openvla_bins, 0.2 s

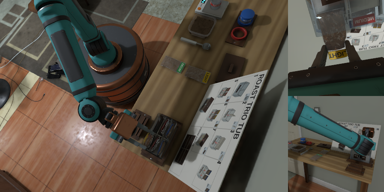R 10 155 702, 87 49 -2, 48 -85 23, 46. Camera 1640, -18 -35 -92

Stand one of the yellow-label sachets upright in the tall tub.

129 130 135 128 128 128 107
